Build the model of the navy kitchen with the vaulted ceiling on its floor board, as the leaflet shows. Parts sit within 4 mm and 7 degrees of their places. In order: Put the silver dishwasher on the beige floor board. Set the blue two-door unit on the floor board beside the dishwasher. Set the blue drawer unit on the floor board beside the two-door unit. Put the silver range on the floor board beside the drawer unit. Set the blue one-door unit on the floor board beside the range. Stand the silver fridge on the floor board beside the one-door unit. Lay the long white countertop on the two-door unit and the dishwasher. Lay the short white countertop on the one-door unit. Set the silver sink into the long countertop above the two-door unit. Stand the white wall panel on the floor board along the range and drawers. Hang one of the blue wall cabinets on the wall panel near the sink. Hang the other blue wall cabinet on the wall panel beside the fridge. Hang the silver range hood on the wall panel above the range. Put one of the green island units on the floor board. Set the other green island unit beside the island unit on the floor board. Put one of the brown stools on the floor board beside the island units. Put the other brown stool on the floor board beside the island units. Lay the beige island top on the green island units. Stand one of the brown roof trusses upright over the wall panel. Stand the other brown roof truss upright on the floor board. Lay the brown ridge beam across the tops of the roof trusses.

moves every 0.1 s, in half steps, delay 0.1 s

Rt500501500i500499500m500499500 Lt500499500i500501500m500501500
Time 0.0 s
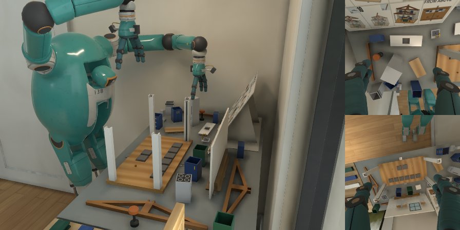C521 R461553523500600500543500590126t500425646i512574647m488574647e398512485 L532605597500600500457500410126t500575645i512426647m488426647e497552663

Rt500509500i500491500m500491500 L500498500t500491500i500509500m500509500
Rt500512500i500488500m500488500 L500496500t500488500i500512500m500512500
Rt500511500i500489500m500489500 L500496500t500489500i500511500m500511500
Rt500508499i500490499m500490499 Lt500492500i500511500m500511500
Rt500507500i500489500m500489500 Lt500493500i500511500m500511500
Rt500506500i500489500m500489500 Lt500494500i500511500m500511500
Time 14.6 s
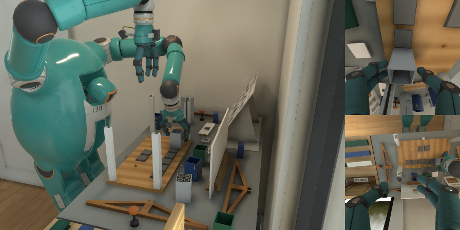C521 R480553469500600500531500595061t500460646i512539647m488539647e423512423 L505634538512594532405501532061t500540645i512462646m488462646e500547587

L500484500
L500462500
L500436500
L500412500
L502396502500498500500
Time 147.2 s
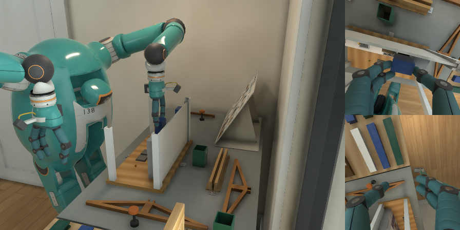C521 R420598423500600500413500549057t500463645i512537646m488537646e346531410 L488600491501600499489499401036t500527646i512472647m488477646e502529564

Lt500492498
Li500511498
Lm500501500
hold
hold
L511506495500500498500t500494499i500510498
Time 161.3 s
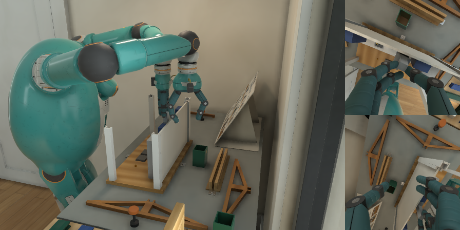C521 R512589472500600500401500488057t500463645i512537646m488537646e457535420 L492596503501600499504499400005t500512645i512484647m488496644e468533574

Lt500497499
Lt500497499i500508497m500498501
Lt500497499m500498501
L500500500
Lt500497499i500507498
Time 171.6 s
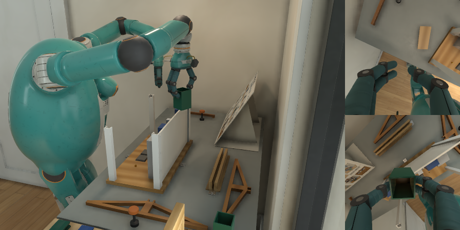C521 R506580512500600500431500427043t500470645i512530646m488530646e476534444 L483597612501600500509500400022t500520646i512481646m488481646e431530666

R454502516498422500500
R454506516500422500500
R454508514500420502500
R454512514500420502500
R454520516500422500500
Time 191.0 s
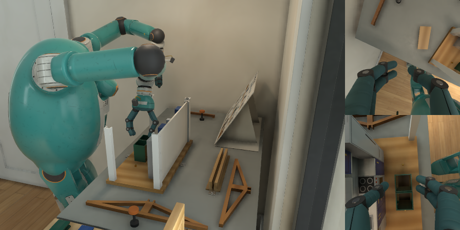C521 R468616509491594468405501531058t500462645i512536647m488536647e482538457 L484597612501600500509500400022t500520646i512481646m488481646e431530666

R502420420508500499500
R503430406508500497500e423452382
R504440398508500497500e407462380
R504446394510500497500e389474381
R505454392510500499500e378488390
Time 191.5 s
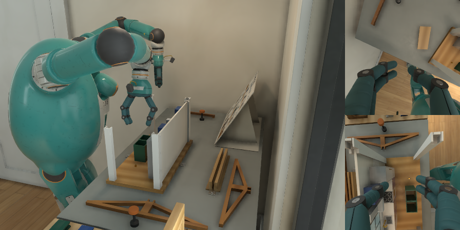C521 R469597484493597477405501531058t500462645i512536647m488536647e459527425 L484597612501600500509500400022t500520646i512481646m488481646e431530666

R505458390510498497500
R505472384510500497500
R503494384510500497500
R505512386510500497500
R505530388510498497500
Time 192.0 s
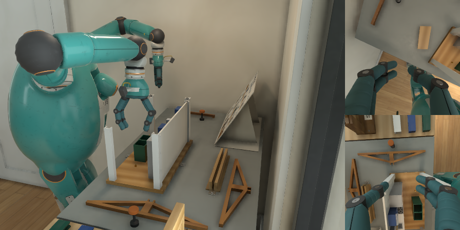C521 R470593454496599488405500531058t500462645i512536647m488536647e423528406 L483597612501600500509500400022t500520646i512481646m488481646e431530666

R505542390508498497500
R504550394508500497500e423508490
R504560400509500495500
R505568408509498495500
R503576428506498497500
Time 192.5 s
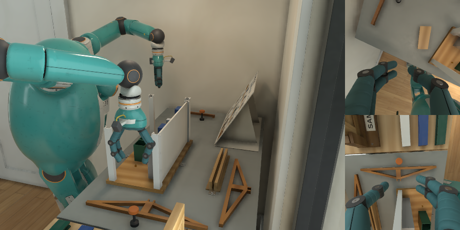C521 R472607426499600498405500530058t500462645i512536647m488536647e404529403 L484597612501600500509500400022t500520646i512481646m488481646e431530666

R502582458
R502574484
R502558496500500500500
R500538500
R500520500
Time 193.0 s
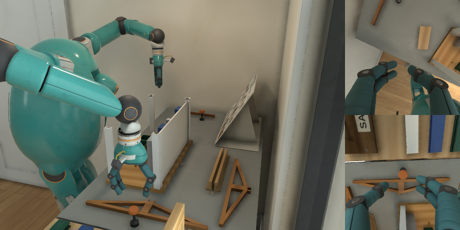C521 R472625421499600499404500530058t500462645i512536647m488536647e409530403 L484597612501600500509500400022t500520646i512481646m488481646e431530666

R500508500
hold
hold
hold
R500520500t500505500i500495500m500495500
R500540500
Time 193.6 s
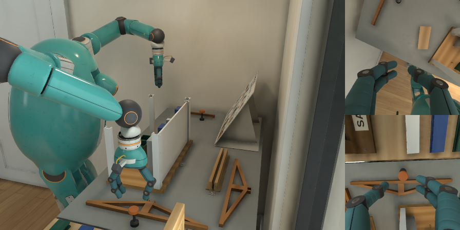C521 R472626421500600499404500530058t500462645i512536647m488536647e410530403 L484597612501600500509500400022t500520646i512481646m488481646e431530666

R500548500t500505500i500495500m500495500
R502544500502500498500t500505500i500495500m500495500
R500538502t500504499
R498528500t500503500
R500514500t500505499i500496499m500496499
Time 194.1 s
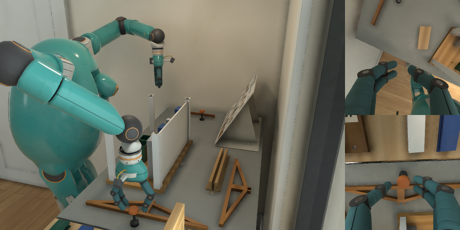C521 R472638421500600500404500530043t500469645i512530647m488530647e416532403 L484597612501600500509500400022t500520646i512481646m488481646e431530666

R500504500t500500501i500499500m500499500
hold
Ri500501500m500501500
Rt500504500i500496500m500496500
Rt500512500i500489500m500489500
Rt500505499i500497500m500497500
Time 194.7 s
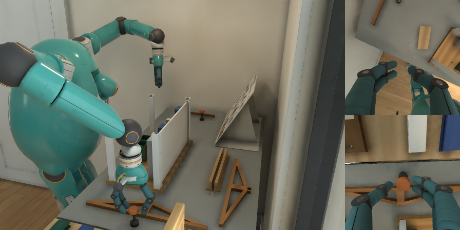C521 R472639421500600500404500530034t500474646i512525647m488525646e417532403 L484597612501600500509500400022t500520646i512481646m488481646e431530666

Rt500503500i500498500m500498500
Rt500502500i500498500m500498500
Rt500508498i500494499m500494499
Rt500503500i500497500m500497500
Rt500502500
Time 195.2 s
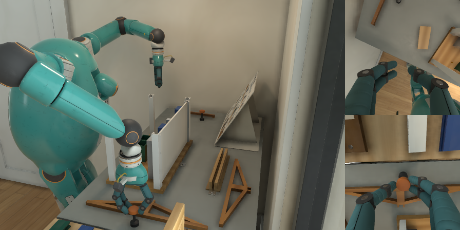C521 R472639421500600500404500530023t500480645i512521647m488520646e417532403 L484597612501600500509500400022t500520646i512481646m488481646e431530666

Rt500507498i500494498m500495499
Rt500514495i500489497m500491497
R500498500t500515493i500487495m500489496
R500480500t500516494i500486496m500488496
R500456500t500515494
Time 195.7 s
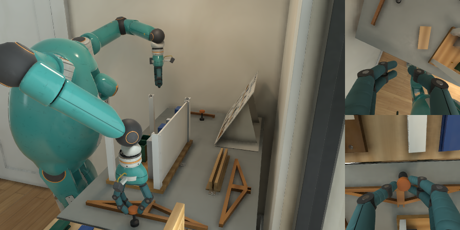C521 R472637421500600500404500530020t500482645i512520646m488519646e415532403 L484597612501600500509500400022t500520646i512481646m488481646e431530666

R500432500t500510497i500490497m500492498
R500414500e452490499
R500402500e450492501
R500398502t500512495i500489496m500491497e456496502
R498406502t500513495i500488496e468496503
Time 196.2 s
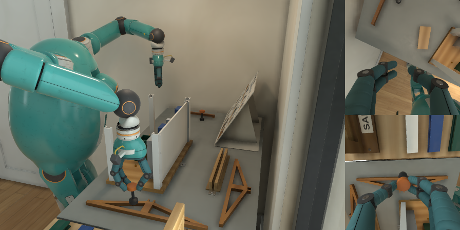C521 R472614421501600500404500529021t500481645i512520646m488518646e403529403 L483597612501600500509500400022t500520646i512481646m488481646e431530666

R500416500t500515494m500490496e476500502
R500434498
R502448500
R500472500t500510496i500491497m500494498
hold
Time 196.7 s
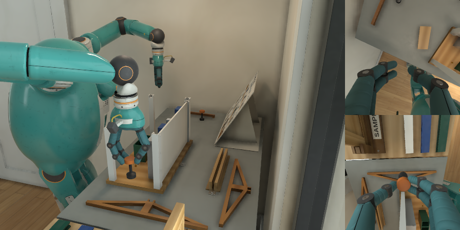C521 R472598421501600500404500529020t500482645i512520646m488518646e399529404 L484597612501600500509500400022t500520646i512481646m488481646e431530666

R500500500m500493498
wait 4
R502502500
hold
hold
hold
B499498500
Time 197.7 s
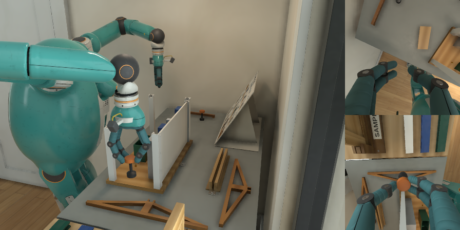C521 R472598421500600500404500529021t500481645i512520646m488518646e399529404 L484597612501600500509500400022t500520646i512481646m488481646e431530666

B495491499
B490484499
B488480499
B489482499
B494490499
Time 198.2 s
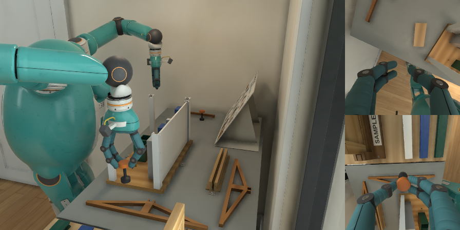C521 R468598412501600501405500530021t500481645i512520646m488518646e395529396 L480596603501600500509500400022t500520646i512481646m488481646e428530657

hold
hold
hold
hold
hold
